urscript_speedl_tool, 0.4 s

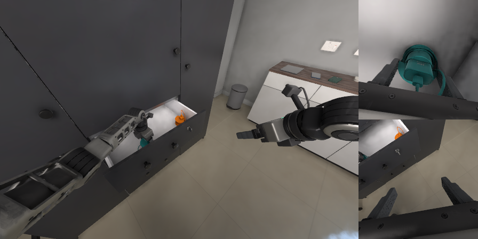R 244 303 278, -20 79 58, 94 0 33, 94. L -187 576 453, 4 100 6, 78 1 -63, 78. Base. Head 6 42. Camera 624, 0 67 74, 100 0 0

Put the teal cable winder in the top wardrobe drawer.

speedl(in_tool([0.000, 0.000, 0.000, 0.00, 0.00, 0.00]), a=5) # right
rq_move(37) # right
speedl(in_tool([0.012, 0.001, 0.009, 0.07, -0.25, 0.01]), a=5) # left
rq_move(97) # left
set_base([0.000, 0.000, 0.000])
set_head([0.00, 0.00])
